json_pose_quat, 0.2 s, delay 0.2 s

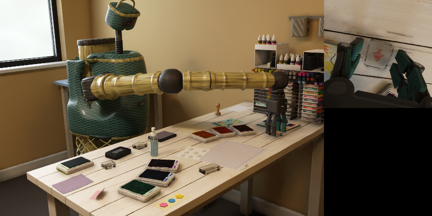R 942 91 29, 0 0 -100, -26 -97 0, 64. Base. Camera 1505 -1471 542, -60 76 -24, 79 61 -3
{"arm": {"position": [0.942, 0.091, 0.029], "rotation": [0.001, 0.991, -0.130, -0.002], "gripper": 0.064}, "base": [0.000, 0.000, 0.000]}

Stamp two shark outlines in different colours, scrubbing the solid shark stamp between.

{"arm": {"position": [0.942, 0.091, 0.024], "rotation": [0.001, 0.992, -0.130, -0.002]}}
